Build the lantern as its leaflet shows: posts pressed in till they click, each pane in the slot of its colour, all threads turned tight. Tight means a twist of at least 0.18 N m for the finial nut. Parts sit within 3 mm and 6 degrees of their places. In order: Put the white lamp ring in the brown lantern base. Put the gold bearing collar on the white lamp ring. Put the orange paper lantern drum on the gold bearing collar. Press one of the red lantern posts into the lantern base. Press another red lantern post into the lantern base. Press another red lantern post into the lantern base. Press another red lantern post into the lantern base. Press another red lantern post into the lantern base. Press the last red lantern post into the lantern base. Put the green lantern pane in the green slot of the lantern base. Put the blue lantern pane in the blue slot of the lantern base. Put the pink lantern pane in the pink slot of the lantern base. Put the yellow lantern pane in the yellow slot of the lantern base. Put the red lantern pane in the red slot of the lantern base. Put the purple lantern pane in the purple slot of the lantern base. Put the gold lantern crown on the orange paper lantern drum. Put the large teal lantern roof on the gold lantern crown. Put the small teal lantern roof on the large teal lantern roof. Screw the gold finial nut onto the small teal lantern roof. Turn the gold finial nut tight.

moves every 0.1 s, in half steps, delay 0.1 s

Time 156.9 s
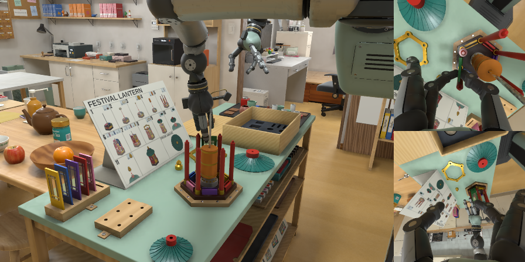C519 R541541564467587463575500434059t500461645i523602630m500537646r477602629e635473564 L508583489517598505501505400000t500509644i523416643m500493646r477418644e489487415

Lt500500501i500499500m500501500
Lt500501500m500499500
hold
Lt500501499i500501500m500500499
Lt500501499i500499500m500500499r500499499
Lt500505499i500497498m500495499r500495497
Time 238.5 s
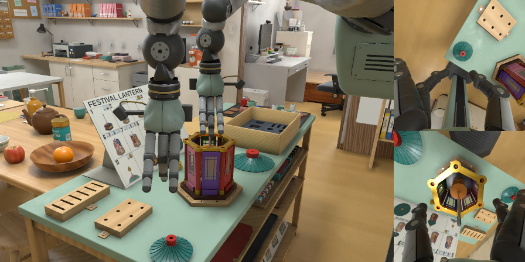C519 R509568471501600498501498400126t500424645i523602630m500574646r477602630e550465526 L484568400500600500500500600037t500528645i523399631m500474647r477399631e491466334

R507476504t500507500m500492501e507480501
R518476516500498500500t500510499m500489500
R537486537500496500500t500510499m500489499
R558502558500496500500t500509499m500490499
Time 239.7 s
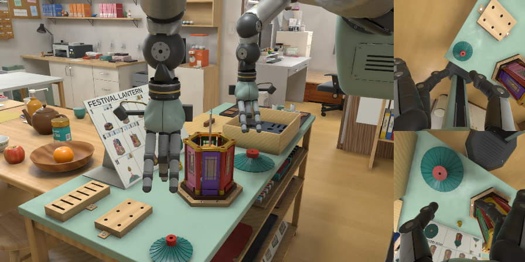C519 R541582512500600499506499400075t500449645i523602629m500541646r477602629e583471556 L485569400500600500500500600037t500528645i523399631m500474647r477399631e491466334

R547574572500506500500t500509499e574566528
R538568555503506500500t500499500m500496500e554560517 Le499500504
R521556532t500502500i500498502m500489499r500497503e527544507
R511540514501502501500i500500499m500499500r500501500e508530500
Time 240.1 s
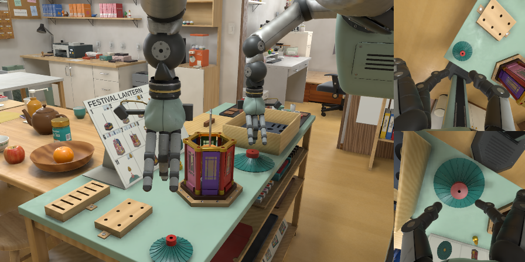C519 R550598526501600500501500400065t500455645i523602629m500538646r477602629e599485564 L485568400500600500500500600037t500528645i523399631m500474647r477399631e491465334

R504522504t500504500m500502500
R501508499t500505500r500501499
R501502499500500500500i500504496
Ri500504496
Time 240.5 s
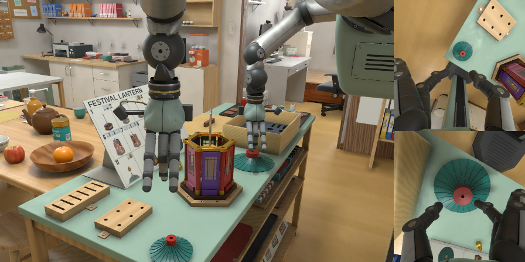C519 R550602527500600500501500400061t500458645i523599633m500537646r477601630e601490564 L485568400500600500500500600037t500528645i523399631m500474647r477399631e491465334

R501498499t500501500i500504496r500502498
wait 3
R500498497i500504496
hold
hold
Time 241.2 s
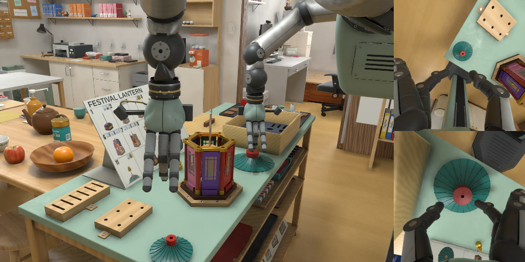C519 R550602527500600500501500400060t500460645i523598633m500538646r477601631e600490564 L485568400500600500500500600037t500528645i523399631m500474647r477399631e491465334

hold
R503512494i500504496
R503526492
R503536492
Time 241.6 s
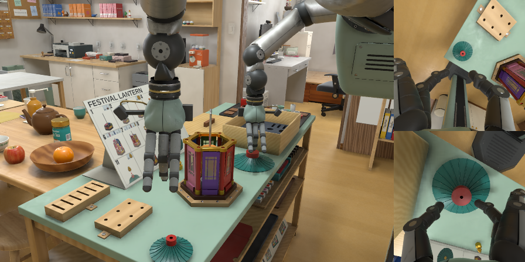C519 R550604526500600500501500400060t500460645i523598633m500538646r477601631e600490563 L485568400500600500500500600037t500528645i523399631m500474647r477399631e491465334

R503540492
R501534496i500504496
R501522499t500502499i500505496m500498500r500502498
R503512500t500505499m500495500
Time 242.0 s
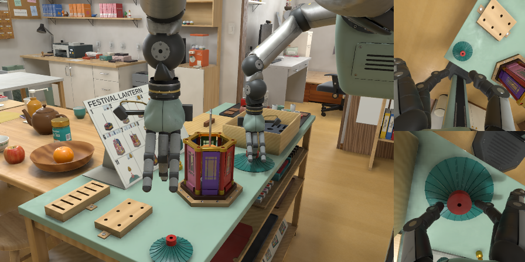C519 R550612525500600500501500400060t500460645i523598633m500538646r477601631e597495562 L485568400500600500500500600037t500528645i523399631m500474647r477399631e491465334

Rt500505500
R501498499t500505500m500495500r500502498
Rt500505500m500495500
Rt500505500m500495500
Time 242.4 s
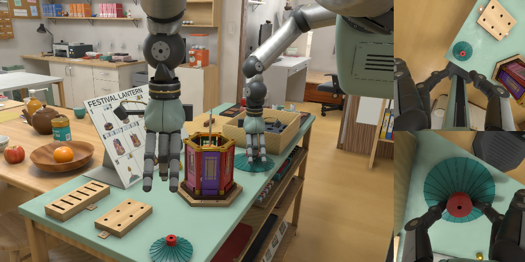C519 R550613525500600500501500400052t500464645i523601630m500533646r477600631e597496562 L485568400500600500500500600037t500528645i523399631m500474647r477399631e491465334

Rt500505500m500495500
Rt500505500m500495500
Rt500505500m500495500
Rt500503500m500495499
Rt500509498i500498501m500485496r500499500
Rt500515496i500495504m500477492r500496503
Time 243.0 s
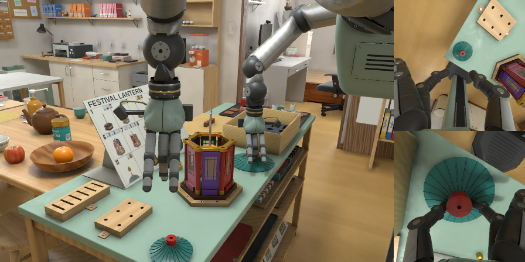C519 R550613525500600500501500400042t500469645i523602630m500529647r477600632e597496562 L485568400500600500500500600037t500528645i523399631m500474647r477399631e491465334

Rt500516495i500492506m500475491r500494505
R501496499t500517495i500494505m500475492r500495504
R501490499i500496503r500497502
R501480499r500497502
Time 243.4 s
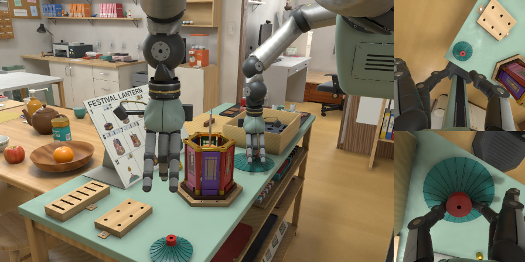C519 R550613525500600500501500400039t500470645i523592638m500527646r477593637e597496562 L485568400500600500500500600037t500528645i523399631m500474647r477399631e491465334

R500468500i500499501
R490448496r500497502
R476432490e484464499
R455420483e466456494
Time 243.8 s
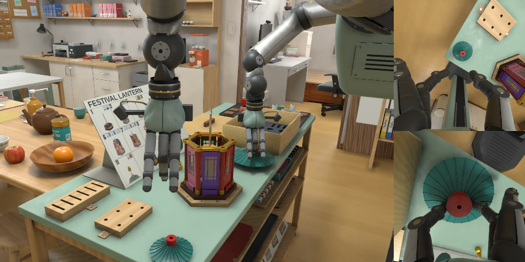C519 R549606525500600500501500400039t500470645i523589640m500527646r477590640e598493563 L485568400500600500500500600037t500528645i523399631m500474647r477399631e491465334

R436410479e450454487 Le499500504
R426404475e441450480
R421400472
R421400469500502500500e433440468
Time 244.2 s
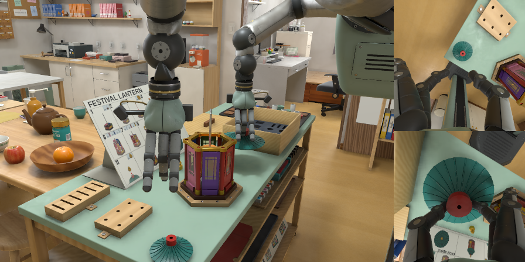C519 R537587521500600500501500400039t500470645i523588640m500527646r477588641e590482560 L485568400500600500500500600037t500528645i523399631m500474647r477399631e491465334

R421402466e432426458
R419404462e432422449
R419406459e436422442
R422412459e440434441
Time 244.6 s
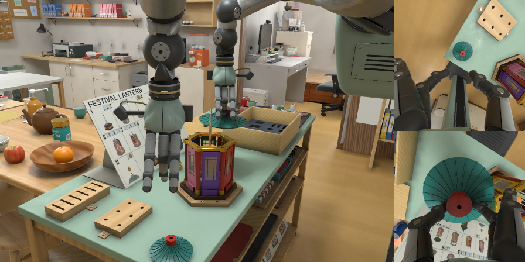C519 R519566513500600500500500400039t500470645i523588640m500527646r477588641e576467552 L485568400500600500500500600037t500528645i523399631m500474647r477399631e491465334

R425418459e445436434
R438428461e453446436
R452442463e462466448
R472462463e472482463
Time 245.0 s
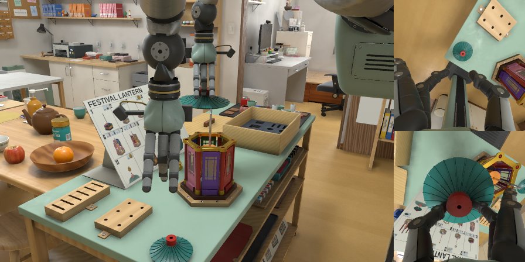C519 R505550504500600500500500400039t500470645i523588640m500527646r477588641e565453538 L484568400500600500500500600037t500528645i523399631m500474647r477399631e491465334

R491482469
R503494480
R506496489
hold
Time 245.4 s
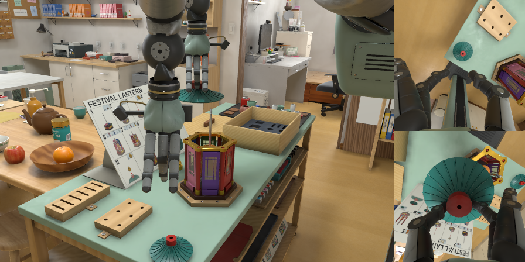C519 R499543496500600500500500400039t500470645i523588640m500527646r477588641e561450533 L484568400500600500500500600037t500528645i523399631m500474647r477399631e491465334

hold
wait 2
R504500501
R506500503
hold
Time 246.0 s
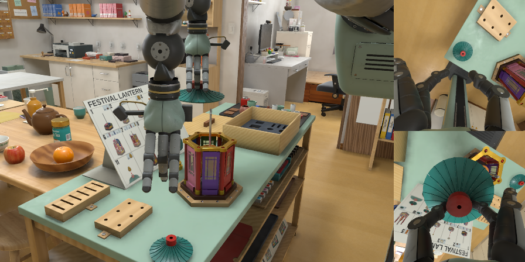C519 R500543496500600500500500400039t500470645i523588640m500527646r477588641e561450533 L484568400500600500500500600037t500528645i523399631m500474647r477399631e491465334

hold
hold
R507498490
R513498476
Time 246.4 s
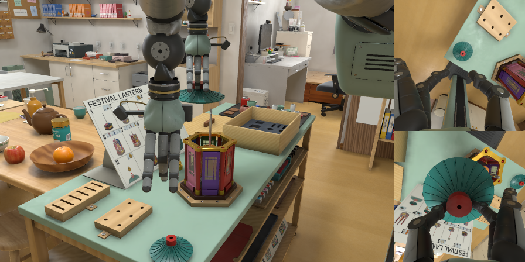C519 R500543496500600500500500400039t500470645i523588640m500527646r477588641e561450533 L484568400500600500500500600037t500528645i523399631m500474647r477399631e491465334

R518500456499498499500e490484479
R522500441e487478470
R528500432499500499500e484492476
R528500432497500497500e482502479
